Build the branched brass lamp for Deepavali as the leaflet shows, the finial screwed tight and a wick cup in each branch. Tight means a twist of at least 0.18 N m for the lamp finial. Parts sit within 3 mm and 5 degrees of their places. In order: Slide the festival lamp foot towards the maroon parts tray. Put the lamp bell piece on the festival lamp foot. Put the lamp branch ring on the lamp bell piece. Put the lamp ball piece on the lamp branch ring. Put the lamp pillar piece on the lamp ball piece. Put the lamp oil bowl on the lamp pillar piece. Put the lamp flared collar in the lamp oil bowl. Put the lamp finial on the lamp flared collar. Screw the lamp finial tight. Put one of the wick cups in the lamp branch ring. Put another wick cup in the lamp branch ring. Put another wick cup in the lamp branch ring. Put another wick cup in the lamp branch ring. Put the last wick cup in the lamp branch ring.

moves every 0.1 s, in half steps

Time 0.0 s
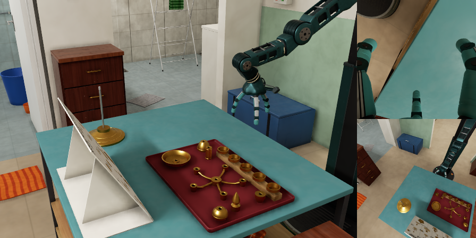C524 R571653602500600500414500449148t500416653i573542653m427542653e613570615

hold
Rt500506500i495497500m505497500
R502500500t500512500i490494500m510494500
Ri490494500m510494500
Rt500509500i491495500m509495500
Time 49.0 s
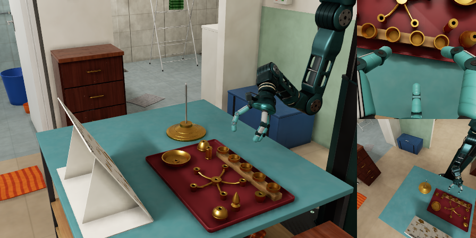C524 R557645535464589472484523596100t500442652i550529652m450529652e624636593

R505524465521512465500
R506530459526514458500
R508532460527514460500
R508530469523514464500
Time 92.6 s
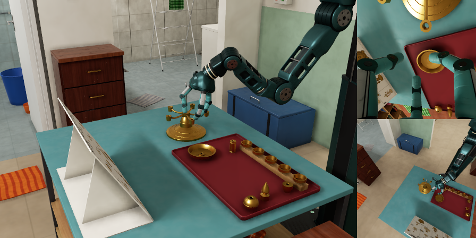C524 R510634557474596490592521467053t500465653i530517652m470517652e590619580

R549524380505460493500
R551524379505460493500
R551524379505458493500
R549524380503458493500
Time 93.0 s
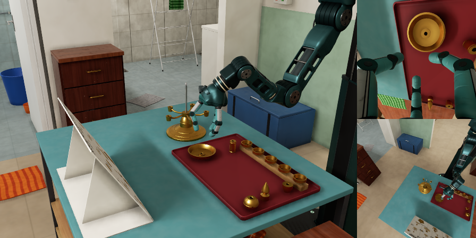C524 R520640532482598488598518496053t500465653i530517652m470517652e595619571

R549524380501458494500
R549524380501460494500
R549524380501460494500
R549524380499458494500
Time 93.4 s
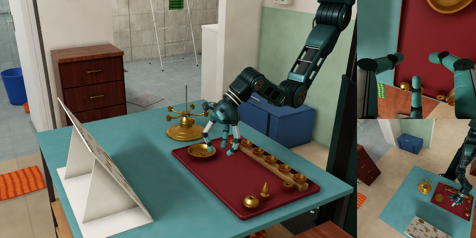C524 R530645507491599486596513525053t500465653i530517652m470517652e597616562

R549524380499458494500
R550526382497458494500
R548528384495460497500
R545528390495462497500
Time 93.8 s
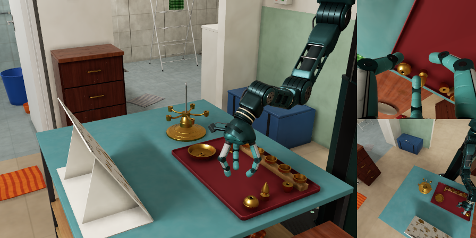C524 R541651482499599483585510552053t500465653i530517652m470517652e598610552

R537528406495468497500
R530528427495476497500
R521528448496482499500
R513526466496488501500
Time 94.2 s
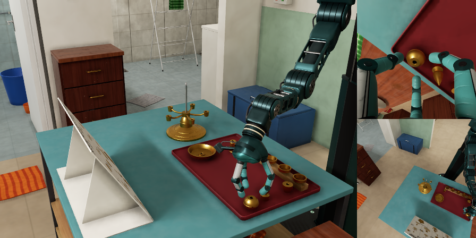C524 R547657468504598482575509565053t500465653i530517652m470517652e597601543

R505516481
R501506494498498500500
hold
hold
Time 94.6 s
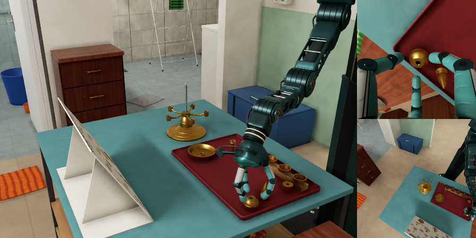C524 R547658466504598481574510567053t500465653i530517652m470517652e597599542

hold
R500500500
R502508500
R502520502498500498500
R502530502
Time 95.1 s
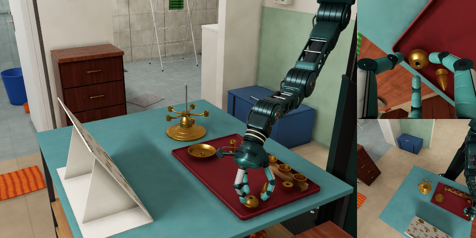C524 R548660466504598480574510567053t500465653i530517652m470517652e597599542

R500532502498498498500
R500524500
hold
R500502500
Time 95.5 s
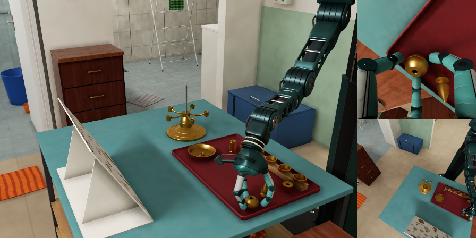C524 R548665466505598480573510567053t500465653i530517652m470517652e596598542

hold
Rt500505500i496498500m504498500
hold
Rt500505500i496498500m504498500
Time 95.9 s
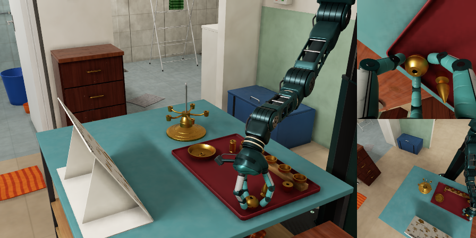C524 R548665466505598480573510567046t500469653i527516652m473516652e597599542

Rt500505500i496498500m504498500
Rt500505500i496498500m504498500
Rt500502500i496498500m504498500
Ri499500500m501500500
Rt500511496i488493495m512493495
Rt500521491i476486487m524486487
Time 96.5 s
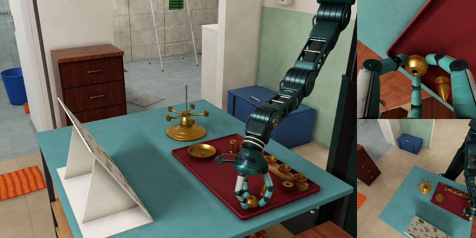C524 R548665466505598480573510567039t500472653i524514652m476514652e597599542

Rt500527486i469482480m531482480
Rt500526487i470483481
Ri471483482
Rm530483482
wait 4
R500496500
hold
hold
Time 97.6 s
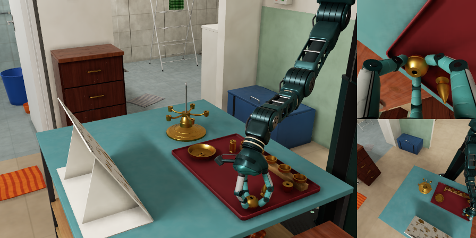C524 R548665466505598480573510567037t500473652i523513651m477513652e597599542

hold
R500474500
R499450504500502500500
R493442519500506500500
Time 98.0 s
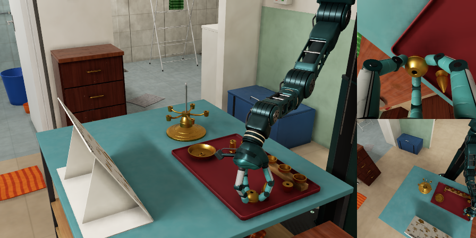C524 R547659467505598479574510566037t500473652i523513651m477513652e597600543

R487446538502508500500
R477446566502514500500
R467442592502522500500
R459446611502528500500
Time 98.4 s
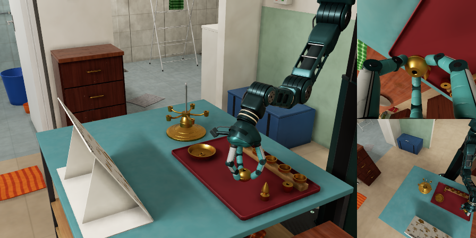C524 R542647481502598480582510557037t500473652i523513651m477513652e598608550

R456446617502528500500
R455450622504530499500
R455452622504530497500
R455452624504530497500
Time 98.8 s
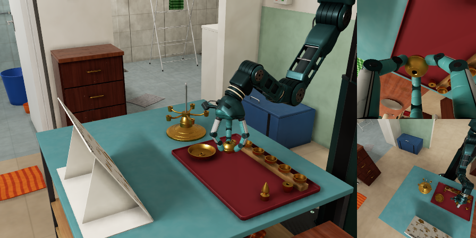C524 R533637506498598481592509539037t500473652i523513651m477513652e595614560

R455450624502530500500
R455452624502530500500
R455452624502530500500
R455452624502530500500
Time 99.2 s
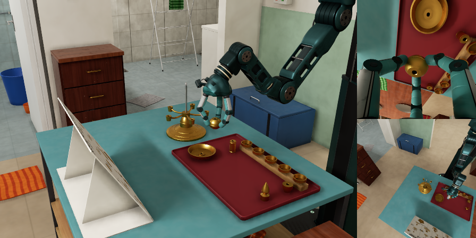C524 R524628531494598482598509518037t500473652i523513651m477513652e590615569

R455452624502530500500
R455452622502530500500
R455450622500530500500
R455450624500530500500m529482482
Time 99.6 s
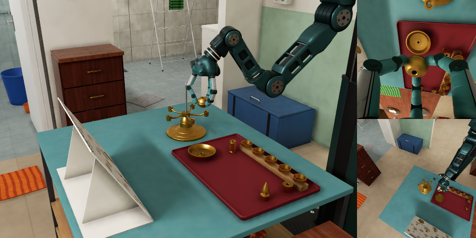C524 R515618556491598483600509497037t500473652i523513651m477513652e582612579

R457452623500530500500m529482482
R457454621500530502500m529482482
R459456619498528502500m529482482
R463464608498526502500i472483483m529481482
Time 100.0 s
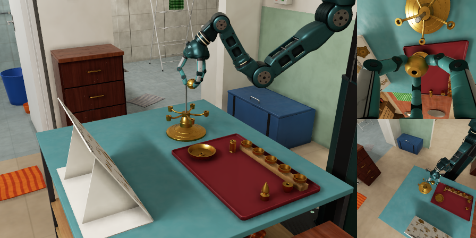C524 R506609581486598485597510477037t500473652i523513651m477513652e574606590

R469474593498522500500m529481482
R476490572500518500500m529481482
R481500553500514502500m529481482
R490502530m529481482
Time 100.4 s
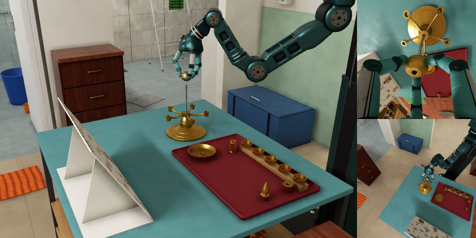C524 R501608596484598486593510465037t500473652i523513651m477513652e570603598

R497500510m529481482
Rm529481482
Ri472483483m529481482
Ri472483483m529481482
Ri472483483m529481482
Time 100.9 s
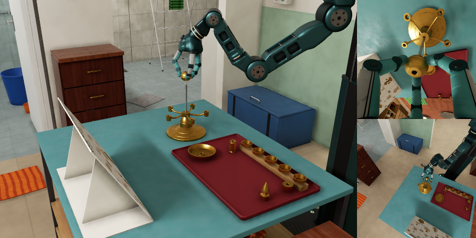C524 R501608596484598486593510465037t500473652i523513651m477513652e570603599

Ri472483483m529481482
R500500500i472483483m529481482
Ri472483483m529481482
Ri472483483m529481482
Ri472483483m529481482
Ri472483483m529481482
R502504500i472483483m529481482
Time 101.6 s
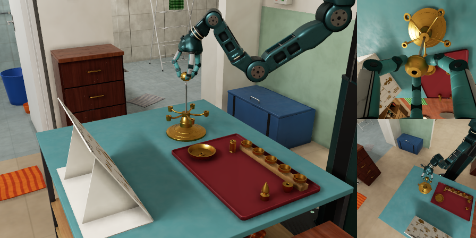C524 R501608596484598486593510465037t500473652i523513651m477513652e571603599

R504514499502502502500i472483483m529481482
R504526501i472483483m529481482
R502532500i472483483m529481482
R500542502498500502500i472483483m529481482
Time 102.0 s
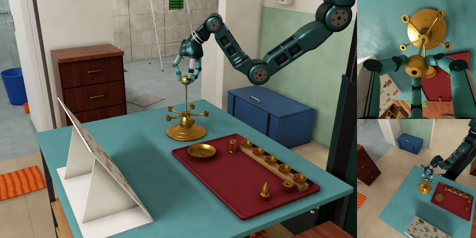C524 R501613596483598487593511464037t500473652i523513651m477513652e573606598

R500550502497500505500i472483483m529481482
R503558504491500509500i472483483m529481481
R504560501484500516500i472483483m529481481
R505562503479500521500i472483483m529481481
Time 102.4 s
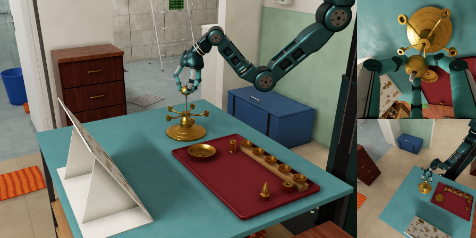C524 R501625596477595481592515464037t500473652i523513651m477513652e581615600

R505564503477500524500i472483483m529481481
R505564503481500521500i473484484m529480481
R504560501486500514500i474484485m529480481
R504552501491500507500i475484486m529480481
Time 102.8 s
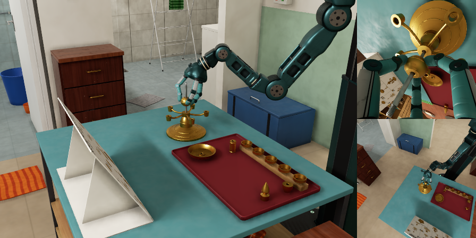C524 R501637596465588469589523461036t500473652i521512650m477514652e594625603

R502540502497500505500i475485487m529480481
R502526500i475485487m529480480
Ri475485487m529480480
Ri475485487m529479480
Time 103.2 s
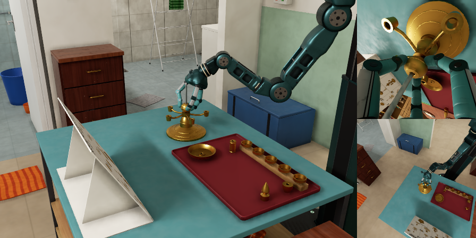C524 R502642596463587469589524461036t500473652i521512649m476514652e597627603

Rm529479480
R502504500t500526487i476485488m529479480
R500498500500500500500i476485488m529479480
Ri476485488m529479480
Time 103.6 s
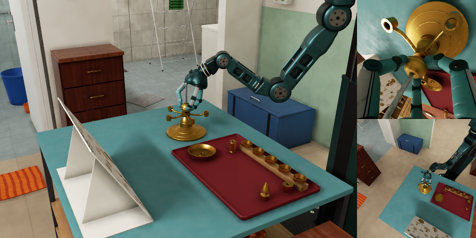C524 R502642596464588469589523461036t500473652i521512650m476514652e597626603

Ri476485488m529479480
Ri476485488m529479480
R500498500500500500500i476485488m529478480
Ri476485488m529478480
Ri476485488m529478480
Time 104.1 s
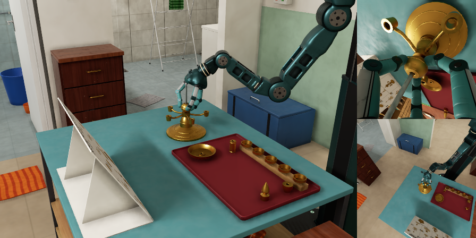C524 R501642596465589470589523462036t500473652i521512650m477514652e596626603

Ri476485488m529478480
R500500502t500519492i482489493m522484488
Rt500506498i494497498m507495497
Rt500499500i500500501m499500500
Rt500499500i501500500
R500500500t500498500i501501500m499501500
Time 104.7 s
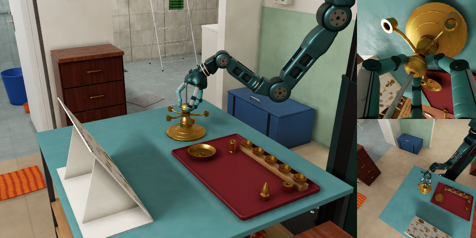C524 R502642597464588470589523461040t500471652i523514651m475514652e596626603

Rt500498500i501501499m498501500
Rt500494500i505503500m494503500
Rt500494500i507504501
Ri507504501
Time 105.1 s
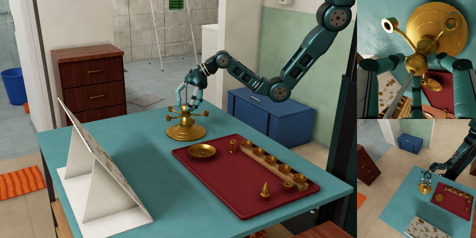C524 R502642596464588469589523461050t500466653i528516651m471517652e596626603

Ri504502501
Rt500499500
Ri500500501
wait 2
R511478508496500503500
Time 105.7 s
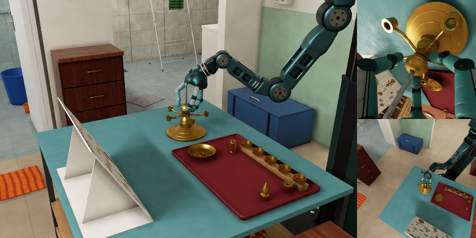C524 R502642596464588469589523461056t500464653i531518653m469518652e596626603

R525458517t500503500i498499500m502499500
R535450519500498500500t500509500i493496500m507496500
R542458510503498495500t500503499i497498499m503498499
R557478486509498491500t500510496i486492495m514492495
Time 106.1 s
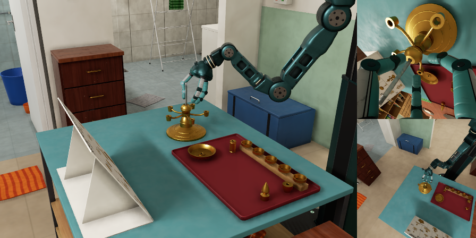C524 R508633599464588469589523462045t500470652i527516652m473515652e597627605

R569502460514498486500t500503500i497498500m503499500
R577520428518496481500i498499501m502499501
R577530404521494477500t500500502i501501502m499501502
R573536392521492477500t500504499i493496498m507496498
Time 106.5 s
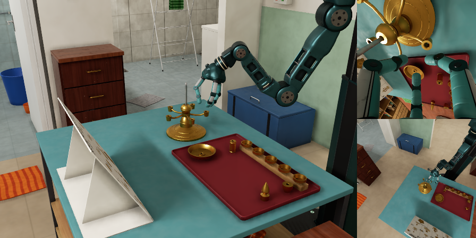C524 R523636587475594479593517466037t500473652i523513652m477513652e602629597

R569540389521492477500t500514494i481489491m519489491
R565544388519492477500t500502499i498499499m502499499
R561544392519494479500t500497502i506503503m494503503
R553540407516494482500
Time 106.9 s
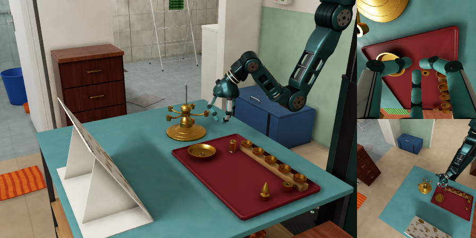C524 R537645564490599492596507473022t500478650i516509650m484509649e607630585

R542538425512496484500
R530536445508496489500
R521534463507498491500
R511522480
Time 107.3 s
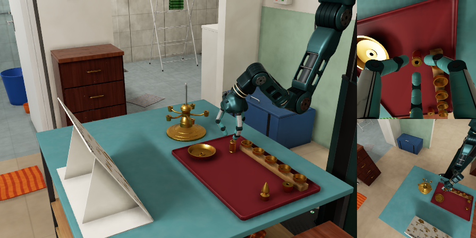C524 R544652552499600499597500475034t500475652i522513653m478512652e609630579

hold
hold
hold
hold
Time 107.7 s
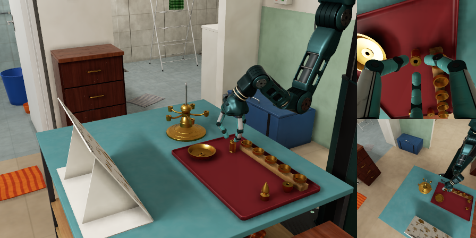C524 R545653551500600499597500475034t500475652i522513653m478513652e609630579

hold
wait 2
R498516498
R498530498
R500536498
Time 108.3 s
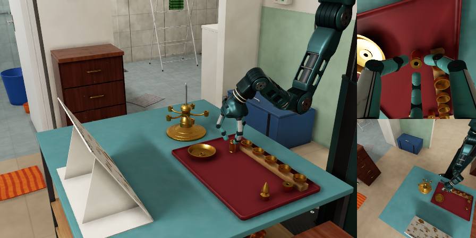C524 R545656551500600499597500475034t500475652i522513653m478513652e610630580

R500532500
R500520500
hold
hold
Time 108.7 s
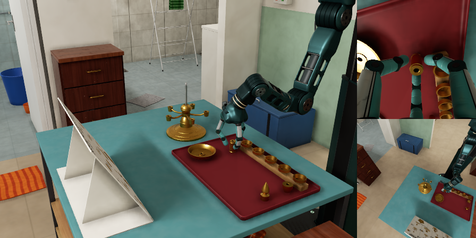C524 R545661551500600499597500475034t500475652i522513653m478513652e611631581

Rt500503500i497499500m502499500
Rt500505500i496497500m504498500
Rt500505500
Rt500505500i495497500m504497500
Rt500505500i495497500m504497500
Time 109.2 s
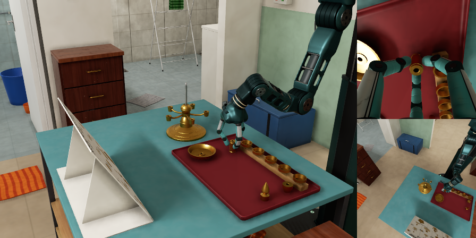C524 R545661551500600499597500475024t500480652i518510653m482510652e611631581

Rt500505500i495497500m504498500
Rt500501500i498499500m505497500
Rt500505497i493496496m507496496
Rt500514493i482490489m517490490
Rt500522487i473484480m526485481
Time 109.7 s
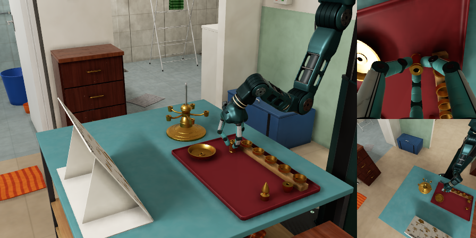C524 R545661551500600499597500475018t500483652i515509653m485509652e611631581

Rt500523487i472484479m527484480
hold
Rt500521488
hold
hold
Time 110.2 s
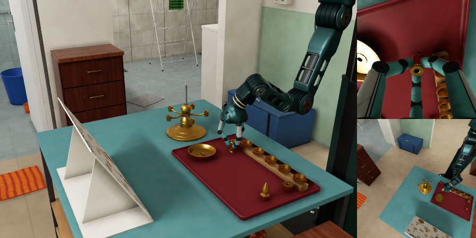C524 R545661551500600499597500475016t500485651i514508652m485508652e611631581

R500478500
R498456502
R489442508
R481440519
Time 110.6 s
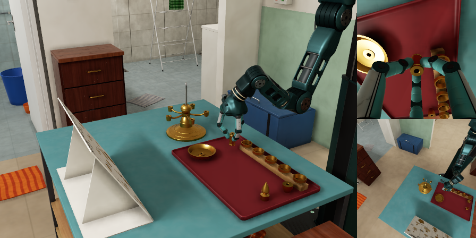C524 R543652552500600499597500475016t500485651i514508652m485508652e608629579

R468434533502502500500
R456426545
R444418557500504500500
R438414563498504500500
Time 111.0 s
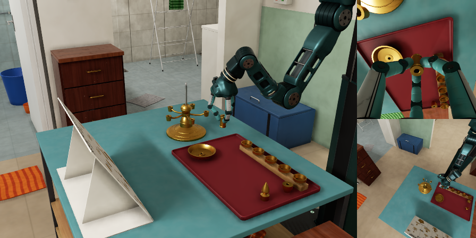C524 R534637562500600499596500473016t500485651i514508652m485508652e598624579

R435414568500506500500
R433416568
R433418568500504500500
R431418571500504500500
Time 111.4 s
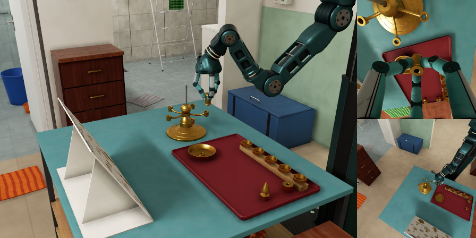C524 R520620576500600499595500470016t500485651i514508652m485508652e581613582

R431420571500506500500
R431426571
R438440563500504502500
R449456554500504502500
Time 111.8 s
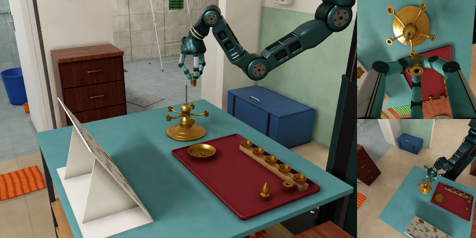C524 R507606590501600499594499467016t500485651i514508652m485508652e568598590

R458476543
R465490535500502502500
R479498521m528485480
hold
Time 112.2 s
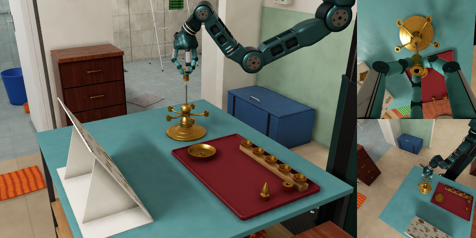C524 R501604596500600499594499466016t500485651i514508652m485508652e564592594

hold
hold
hold
R500500500
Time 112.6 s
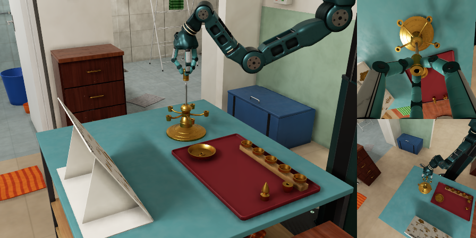C524 R501604596500600499594500466016t500485651i514508652m485508652e564593594

R500506500
R500518500500502498500
R500530500
R502538500
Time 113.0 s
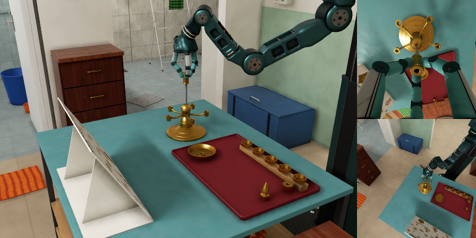C524 R501609596501600499594499465016t500485651i514508652m485508652e565594594

R500550500
R500564500
R500574500t500520489m528485480
R502574500m528485480
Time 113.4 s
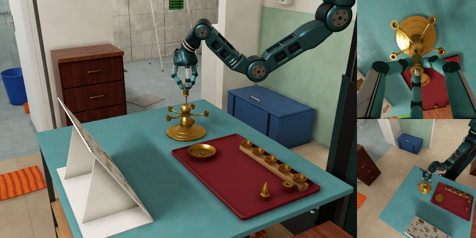C524 R501622596501600499594499465016t500485651i514508652m485508652e570601595

R500562500m528485480
R500544500m528485480
R500526500m528485480
Rm528485480
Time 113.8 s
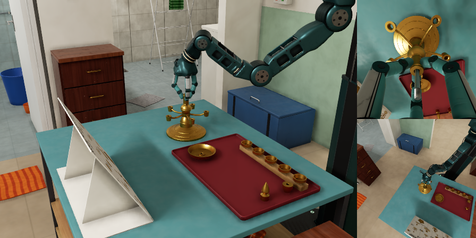C524 R501630596501600499594499465016t500485651i514508652m485508652e573606595

Rm528485480
Ri472485481m528485480
Ri472485481m528485480
R500502500t500511495i485492492m516492491
Rt500499500i499500500m501500500
Ri501500500m499500500
Rt500499500i501501500m499501500
Rt500499499i501501499m499501499
Rt500498500i502501500m498501500
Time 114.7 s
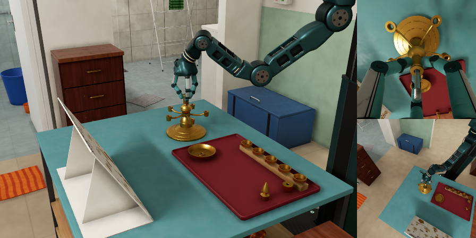C524 R501631596501600499594499465021t500482652i516509652m483510652e573606595

Rt500493500i506503500m495503500
Rm495503500
hold
hold
